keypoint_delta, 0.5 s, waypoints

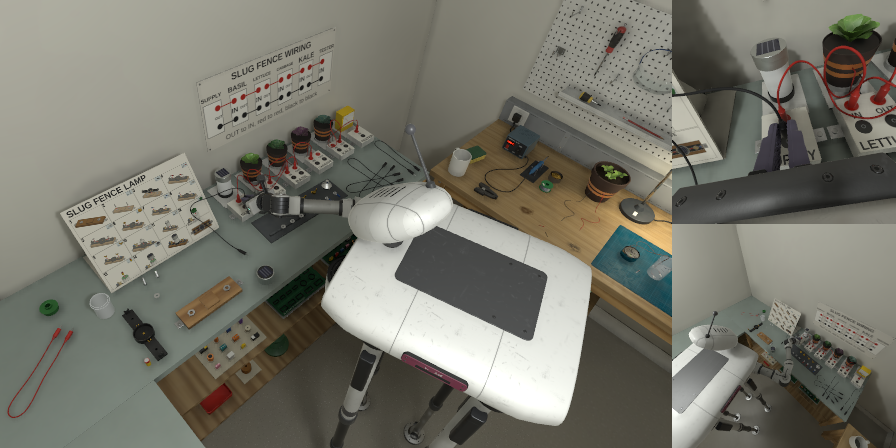R -223 1237 1158, -60 54 58, 70 0 72, 10. Base. Camera 2166, 7 76 65, 100 -9 0

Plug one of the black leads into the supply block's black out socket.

R497514500508504506494504492 B500500500
